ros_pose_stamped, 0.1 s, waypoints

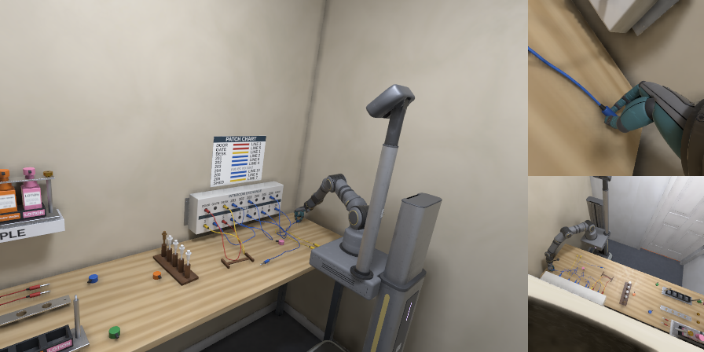R 602 -242 13, 1 -7 -100, 99 11 0, 1, tips 13 30 104, 13 51 106, 6 37 57. Base. Camera -524 1197 777, 69 -67 -26, -67 -74 11
pose: {position: {x: 0.6017, y: -0.2425, z: 0.0126}, orientation: {x: 0.667, y: 0.744, z: -0.022, w: 0.027}}
gripper: {position: 0.0010}
thumb: {thumb_x: 0.0130, thumb_y: 0.0303, thumb_z: 0.1040}
index: {index_x: 0.0129, index_y: 0.0511, index_z: 0.1055}
middle: {middle_x: 0.0055, middle_y: 0.0367, middle_z: 0.0567}
base: {forward: 0.0000, left: 0.0000, turn_left: 0.000}

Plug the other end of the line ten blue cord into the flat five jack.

pose: {position: {x: 0.5998, y: -0.2431, z: 0.0149}, orientation: {x: 0.662, y: 0.748, z: -0.023, w: 0.025}}
gripper: {position: 0.0000}
thumb: {thumb_x: 0.0138, thumb_y: 0.0457, thumb_z: 0.0978}
index: {index_x: 0.0156, index_y: 0.0344, index_z: 0.0986}
middle: {middle_x: 0.0055, middle_y: 0.0367, middle_z: 0.0551}
base: {forward: 0.0005, left: 0.0007, turn_left: 0.000}
